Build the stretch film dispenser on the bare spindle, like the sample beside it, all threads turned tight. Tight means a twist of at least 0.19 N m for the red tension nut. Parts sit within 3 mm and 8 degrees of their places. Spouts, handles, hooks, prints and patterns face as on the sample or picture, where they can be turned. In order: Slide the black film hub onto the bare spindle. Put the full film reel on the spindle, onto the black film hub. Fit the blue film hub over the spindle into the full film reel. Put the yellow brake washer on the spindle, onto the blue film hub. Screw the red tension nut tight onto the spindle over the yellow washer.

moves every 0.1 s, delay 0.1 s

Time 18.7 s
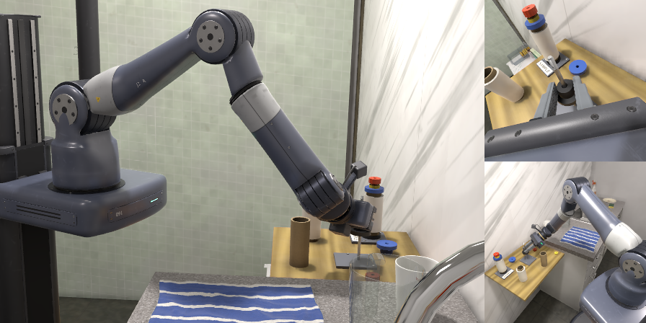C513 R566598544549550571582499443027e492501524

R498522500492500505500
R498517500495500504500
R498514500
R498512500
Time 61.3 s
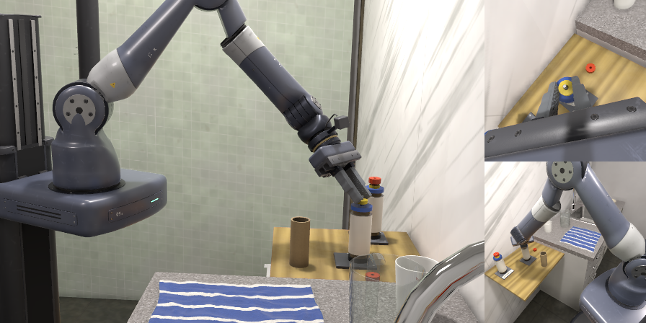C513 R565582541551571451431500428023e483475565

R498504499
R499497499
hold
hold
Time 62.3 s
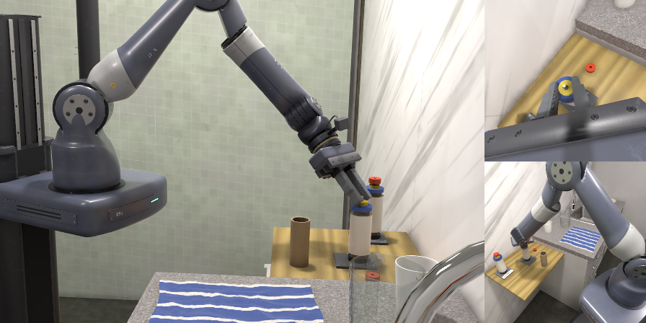C513 R566583541551570451431500428023e483476565

hold
hold
hold
R499497499501500501500
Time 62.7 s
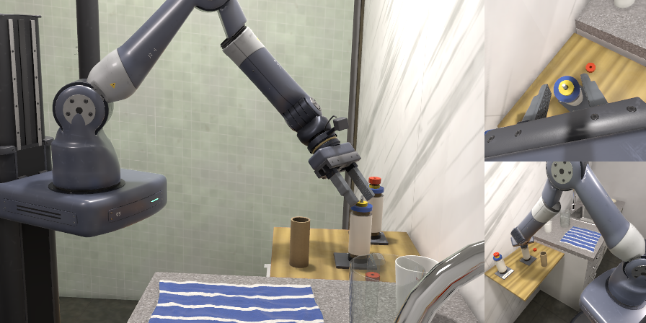C513 R565583542551570451431500428051e483476566

R498491500502499502500
R496484499505499505500
R495476495508500509500
R496477487510499511500
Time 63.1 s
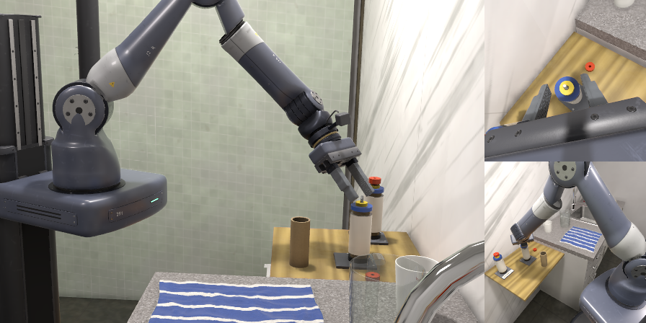C513 R565579542549574454432500427051e480473564

R498486479512498512500
R500496473511498512500
R502504473509498510500
R502513474508499509500
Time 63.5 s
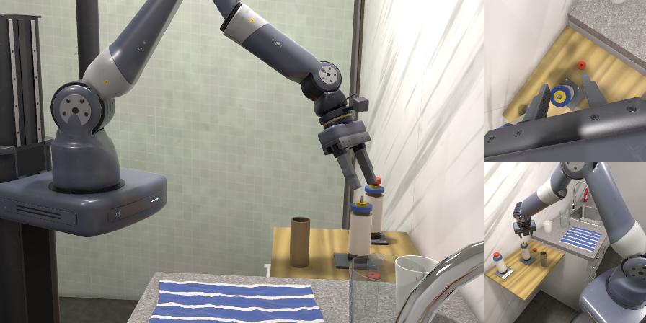C513 R564573533535588468433500426051e477470556

R502523473510499510500
R502533474511498512500
R501539479511498513500
R500543486511499513500
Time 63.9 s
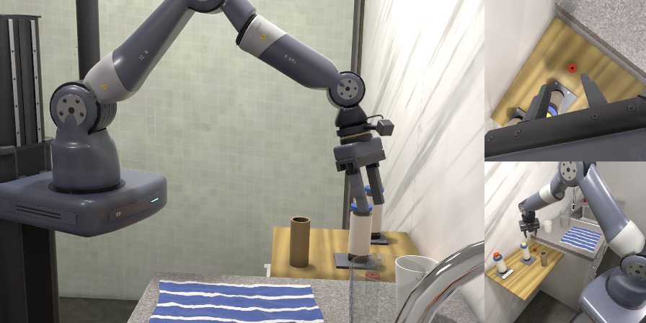C513 R566583522521596482434500424051e485479546

R500542492510499512500
R500537495508499510500
R499525498506499506500
R499513499503499503500
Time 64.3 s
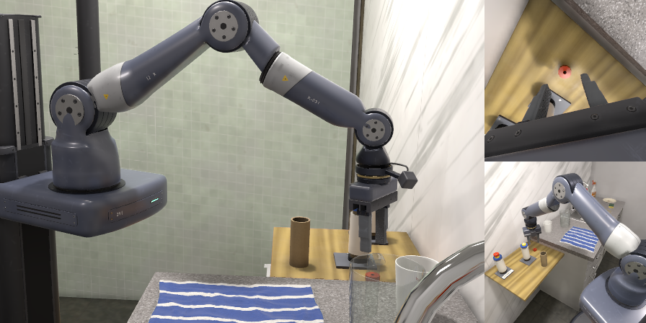C513 R566601518503600497436500423051e496497538

hold
hold
hold
hold
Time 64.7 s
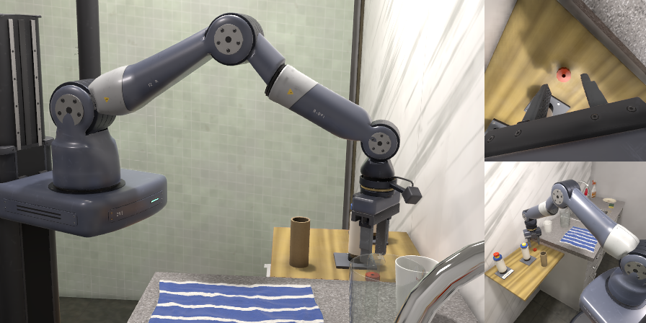C513 R566604518500600500436500423051e497501537

hold
hold
R499499501
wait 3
R500504500
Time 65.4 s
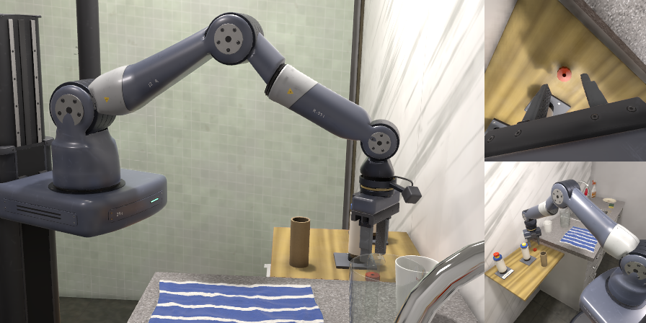C513 R566604518500600500437500423051e497501537

R500511500
R500519500
R500522500
R499520501
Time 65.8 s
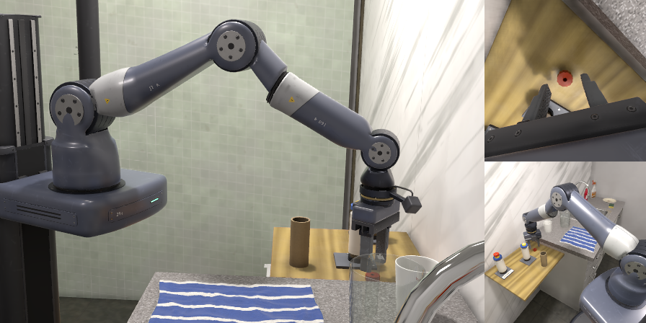C513 R567611518500600500436500423051e499504537

R499513500
R500505500
hold
hold
